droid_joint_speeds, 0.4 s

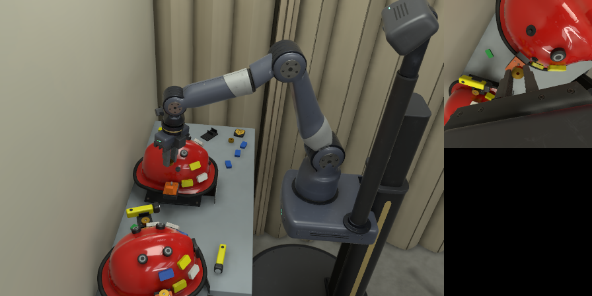R joints -10 33 74 0 68 -137, 558 85 224, 9 1 -100, -55 -83 -6, 23. Torso joints 495. Base. Camera 362 1166 1125, 2 -79 -61, -100 -7 5

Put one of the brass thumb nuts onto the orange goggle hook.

[-0.07, 0.17, -0.02, 0.01, 0.03, -0.05, 0.99, 0.000, 0.000, 0.000, 0.000]
